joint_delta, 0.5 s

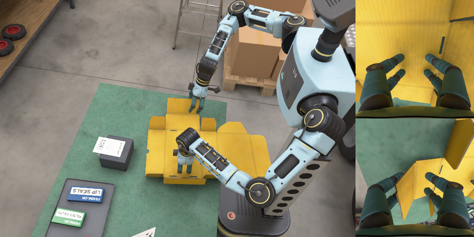R joints 74 49 -102 113 65 -58 -24, 431 -122 64, 17 21 -96, -9 98 20, 41, tips 19 -29 131, 19 28 131, -19 28 131, -19 -30 131. L joints 36 36 -53 93 54 -85 -44, 462 162 21, 1 -12 -99, -6 99 -12, 40, tips 19 28 131, 19 -28 131, -19 -28 131, -19 28 131. Torso joints 799. Base. Camera 511 811 1135, -1 -62 -78, -100 -6 6

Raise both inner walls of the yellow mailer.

R493503539505597587442498i500498500m500498500r500503499 L492502502491503517490503t500503501i500500500m500500500r500506501 B500500500
